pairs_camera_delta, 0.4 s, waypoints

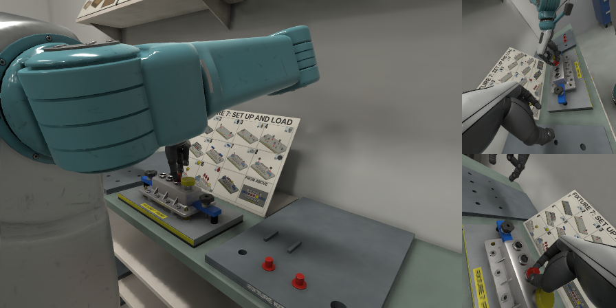R -145 57 732, -5 96 26, 22 -24 95, 3, tips 15 33 124, 16 58 125, 6 45 62. L -343 -56 874, -3 97 25, -99 -6 12, 30, tips 15 -16 124, 15 -78 125, 7 -44 74. Base. Camera 355, 4 -97 -25

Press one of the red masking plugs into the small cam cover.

R: position x=+0 y=+2 z=+2 rotation rx=+0.2 ry=+0.0 rz=+0.0 grip=-3 thumb thumb_x=+1 thumb_y=+12 thumb_z=-4 index index_x=+2 index_y=-12 index_z=-4 middle middle_x=+0 middle_y=+0 middle_z=+0 | L: position x=+0 y=+0 z=+1 grip=-1 thumb thumb_x=+0 thumb_y=+0 thumb_z=+0 index index_x=-1 index_y=+0 index_z=+0 middle middle_x=+0 middle_y=+0 middle_z=+0 | base forward=+0 left=+0 turn_left=+0.0
